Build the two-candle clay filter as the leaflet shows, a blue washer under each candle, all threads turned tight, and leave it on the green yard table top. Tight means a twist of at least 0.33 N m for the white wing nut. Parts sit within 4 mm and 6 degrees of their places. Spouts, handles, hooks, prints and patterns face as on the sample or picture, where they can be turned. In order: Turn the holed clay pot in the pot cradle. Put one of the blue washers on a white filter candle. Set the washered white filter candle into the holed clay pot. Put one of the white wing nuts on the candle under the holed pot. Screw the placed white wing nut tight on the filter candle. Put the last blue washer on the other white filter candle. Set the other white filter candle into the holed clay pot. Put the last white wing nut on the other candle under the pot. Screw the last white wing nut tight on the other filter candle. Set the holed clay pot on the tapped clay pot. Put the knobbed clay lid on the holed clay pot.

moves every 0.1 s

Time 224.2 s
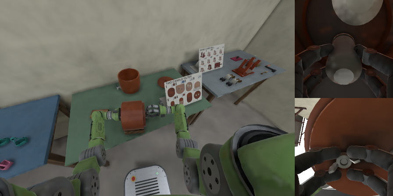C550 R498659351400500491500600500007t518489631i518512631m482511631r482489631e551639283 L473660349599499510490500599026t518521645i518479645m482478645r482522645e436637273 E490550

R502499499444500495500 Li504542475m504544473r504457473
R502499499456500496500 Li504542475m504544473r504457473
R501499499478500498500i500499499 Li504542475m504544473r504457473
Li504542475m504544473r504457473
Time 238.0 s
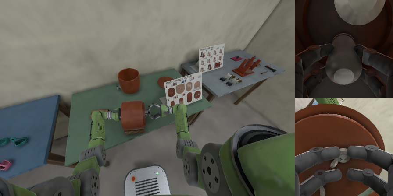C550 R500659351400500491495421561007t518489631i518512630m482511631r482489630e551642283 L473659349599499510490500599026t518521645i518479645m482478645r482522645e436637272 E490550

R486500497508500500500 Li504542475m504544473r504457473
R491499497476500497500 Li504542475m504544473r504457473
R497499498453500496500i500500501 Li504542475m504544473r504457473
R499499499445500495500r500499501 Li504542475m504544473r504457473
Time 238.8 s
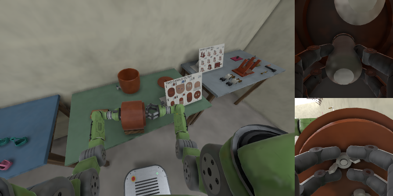C550 R497659351400500491491527596006t518489631i518511631m482511631r482489630e550641282 L473659349599499510490500599026t518521645i518479645m482478645r482522645e436637273 E490550

R499499499445500495500 Li504542475m504544473r504457473
R499500499445500495500e500499501 Li504542475m504544473r504457473
R500500499444500495500 Li504542475m504544473r504457473
R501499499445500495500 Li504542475m504544473r504457473
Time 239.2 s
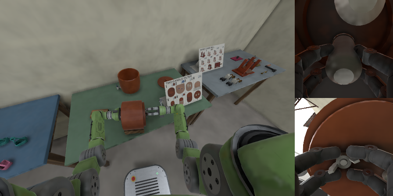C550 R497659351400500491494583555006t518489631i518511631m482511631r482488631e550640282 L473659349599499510490500599026t518521645i518479645m482478645r482522645e436637272 E490550

R501499499445500495500 Li504542475m504544473r504457473
R501499499445500494500 Li504542475m504544473r504457473
R501499499445500494500 Li504542475m504544473r504457473
R501499499445500495500i500500499e500497502 Li504542475m504544473r504457473
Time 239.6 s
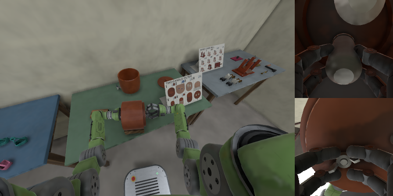C550 R497659351400500491503595470006t518489631i518511631m482511631r482488631e550638283 L473659349599499510490500599026t518521645i518479645m482478645r482522645e436637272 E490550

R505499499461500497500 Li504542475m504544473r504457473
R512500500490500499500 Li504542475m504544473r504457473
R513499500520500502500 Li504542475m504544473r504457473
R508499500542500504500 Li504542475m504544473r504457473
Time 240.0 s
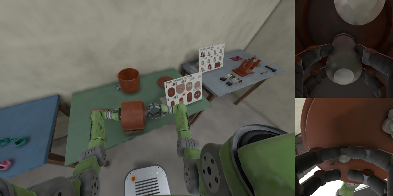C550 R501659351400500491503594466006t518489631i518511630m482511631r482488631e551638283 L473659349599499510490500599026t518521645i518479645m482478645r482522645e436637272 E490550

R503499499553500505500 Li504542475m504544473r504457473
R500499499557500505500 Li504542475m504544473r504457473
R500499499558500505500 Li504542475m504544473r504457473
R500499499558500505500 Li504542475m504544473r504457473
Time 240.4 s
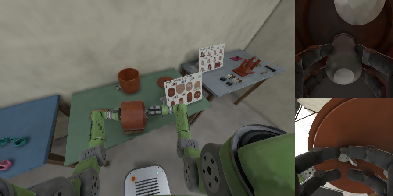C550 R501658351400500491496589546006t518489631i518511630m482511631r482488631e552639283 L473659349599499510490500599026t518521645i518479645m482478645r482522645e436637272 E490550

R500500499557500505500 Li504542475m504544473r504457473
R500500499557500506500 Li504542475m504544473r504457473
R500499499557500506500 Li504542475m504544473r504457473
R500499499558500505500 Li504542475m504544473r504457473
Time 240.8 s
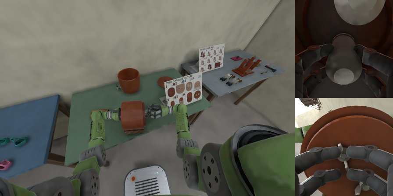C550 R501659351400500491491526596006t518489631i518511630m482511631r482488631e552641283 L473659349599499510490500599026t518521645i518479645m482478645r482522645e436637272 E490550

R500499499558500505500 Li504542475m504544473r504457473
R500499499557500505500 Li504542475m504544473r504457473
R500499499557500505500 Li504542475m504544473r504457473
R500500499557500505500 Li504542475m504544473r504457473
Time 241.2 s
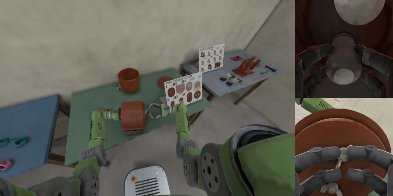C550 R501659351400500491492446584006t518489631i518511630m482511631r482488631e552642282 L473659349599499510490500599026t518521645i518479645m482478645r482522645e436637272 E490550

R496499498550500505500 Li504542475m504544473r504457473
R488499497535500503500 Li504542475m504544473r504457473
R486499498520500502500 Li504542475m504544473r504457473
R491500498 Li504542475m503544473r504457473
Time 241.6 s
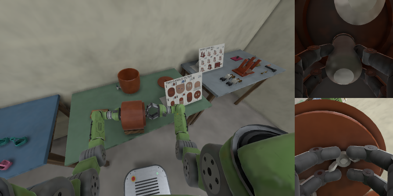C550 R498658351400500491495415553006t518489631i518511630m482511631r482488631e550643282 L473659349599499510490500599026t518521645i518479645m482478645r482522645e436637272 E490550

R497500499502500500500 Li504542475m503544473r504457473
R501499499 Li504542475m503544473r504457473
R501499499 Li504542475m503544473r504457473
Li504542475m503544473r504457473
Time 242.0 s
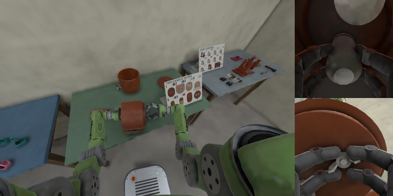C550 R497659351400500491495414551006t518489631i518511630m482511631r482488631e550643281 L473659349599499510490500599026t518521645i518479645m482478645r482522645e436637272 E490550

R500499499497500500500 Li504542475m503544473r504457473
R500499499478500498500 Li504542475m503544473r504457473
R499499499458500496500 Li504542475m503544473r504457473
R499500499447500495500 Li504542475m503544473r504457473
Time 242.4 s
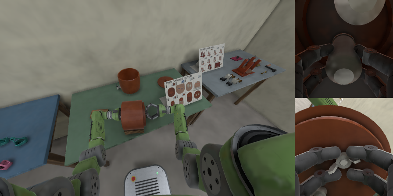C550 R497658351400500491493441581006t518489631i518511630m482511631r482488631e550643281 L473659349599499510490500599026t518521645i518479645m482478645r482522645e436637272 E490550

R500499499445500495500i500501501 Li504542475m503544473r504457473
R500499498444500495500 Li504542475m503544473r504457473
R500499498445500495500 Li504542475m503544473r504457473
R499499499445500495500 Lt499471486i504542475m503544473r504457473
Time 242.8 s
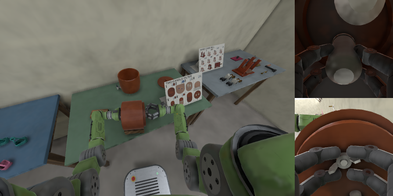C550 R497658351400500491491508599006t518489631i518511631m482511631r482488631e550642282 L473659349599499510490500599026t518521645i518479645m482478645r482522645e436637272 E490550

R500500499445500495500r500501500 Li504542475m503544473r504457473
R500500499445500495500 Li504542475m503544473r504457473
R500499499445500495500 Li504542475m503544473r504457473
R500499499445500495500e500499502 Li504542475m503544473r504457473e500498501
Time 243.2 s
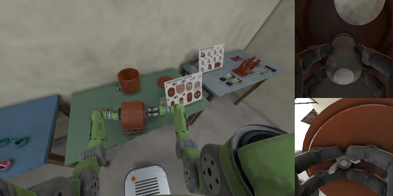C550 R497658351400500491495583556007t518489631i518512631m482511631r482489631e550640282 L473659349599499510490500599026t519521645i518479645m482478645r482522645e436637272 E490550

R501499499444500495500 Li504542475m503544473r504457473
R501499499444500495500 Li504542475m504544473r504457473
R501499499445500495500r500499499 Li504542475m504544473r504457473
R501500499445500495500 Li504542475m504544473r504457473
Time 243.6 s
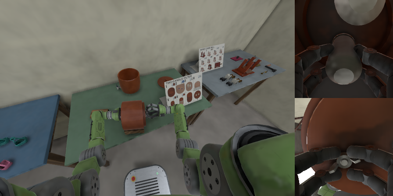C550 R497658351400500491502598479007t518489631i518512631m482511631r482489631e550639282 L473659349599499510490500599026t519521645i518479645m482478645r482522645e436637272 E490550

R503500499450500495500 Li504542475m504544473r504457473
R509499500475500497500 Li504542475m504544473r504457473
R514499500505500500500 Li504542475m504544473r504457473
R511499500532500503500 Li504542475m504544473r504457473
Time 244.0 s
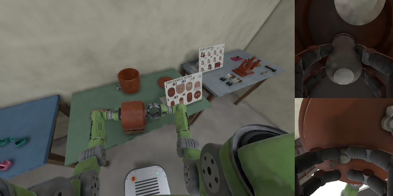C550 R501659351400500491504591458007t518489631i518512631m482511631r482488630e551638283 L473659349599499510490500599026t519521645i518479645m482478645r482522645e436637272 E490550

R505499499549500505500r500500501 Li504542475m504544473r504457473
R501499499557500505500 Li504542475m504544473r504457473
R500499499558500505500 Li504542475m504544473r504457473
R500500499557500505500 Li504542475m504544473r504457473
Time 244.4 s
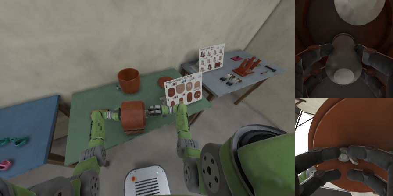C550 R501658351400500491497593537007t518489631i518512631m482511631r482488631e552639283 L473659349599499510490500599026t519521645i518479645m482478645r482522645e436637272 E490550

R500499499557500506500 Li504542475m504544473r504457473
R500499499558500506500 Li504542475m504544473r504457473
R500499499558500505500 Li504542475m504544473r504457473
R500499499558500505500 Li504542475m504544473r504457473
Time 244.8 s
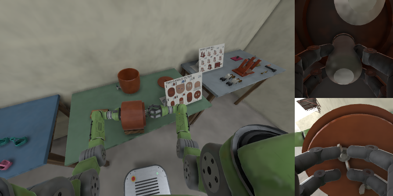C550 R501658351400500491492535593007t518489631i518512631m482511631r482488631e552641283 L473659349599499510490500599026t519521645i518479645m482478645r482522645e436637272 E490550

R500499499557500505500 Li504542475m504544473r504457473
R500500499557500505500 Li504542475m504544473r504457473
R500500499557500505500 Li504542475m504544473r504457473
R500499499557499505500 Li504542475m504544473r504457473
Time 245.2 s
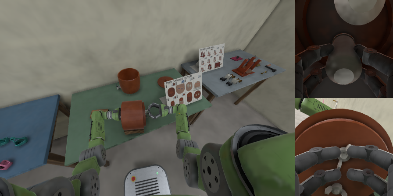C550 R501659351400500491492455589007t518489631i518512631m482511631r482488631e551642282 L473659349599499510490500599026t519521645i518479645m482478645r482522645e436637272 E490550

R499499499555499505500 Li504542475m504544473r504457473
R492499498543500504500 Li504542475m504544473r504457473
R485499497525500503500 Li504542475m504544473r504457473
R487499497492500499500 Li504542475m504544473r504457473
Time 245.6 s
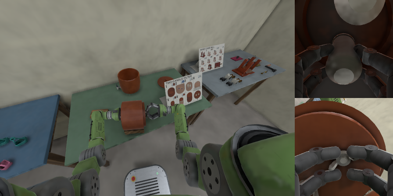C550 R498658351400500491495417556007t518489631i518512631m482511631r482488631e550643282 L473659349599499510490500599026t519521645i518479645m482478645r482522645e436637272 E490550

R494500498462500496500 Li504542475m504544473r504457473
R499500499447500495500 Li504542475m504544473r504457473
R500499499445500495500 Li504542475m504544473r504457473
R499499499445500495500i500499500 Li504542475m504544473r504457473
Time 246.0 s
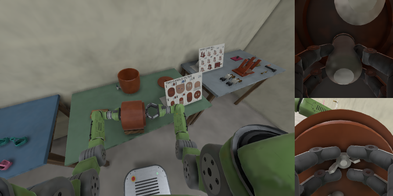C550 R497658351400500490491478597007t518489631i518512631m482511631r482488631e550642282 L473659349599499510490500599026t519521645i518479645m482478645r482522645e436637272 E490550

R499499499445500495500 Li504542475m504544473r504457473
R499499499445500495500 Li504542475m504544473r504457473
R500499499445500495500 Li504542475m504544473r504457473
R500500499444500495500 Li504542475m504544473r504457473
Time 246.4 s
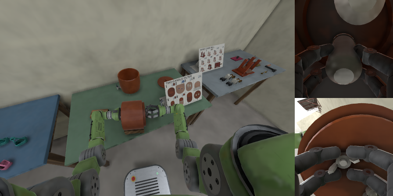C550 R497658351400500490491546588006t518489631i518511631m482511631r482488631e550641282 L473659349599499510490500599026t519521645i518479645m482478645r482522645e436637273 E490550

R500499499445500495500 Li504542475m504544473r504457473
R500499498445500494500e500501499 Li504542475m504544473r504457473e500499501
R500499499445500494500 Li504542475m504544473r504457473
R501499499445500495500 Li504542475m504544473r504457473
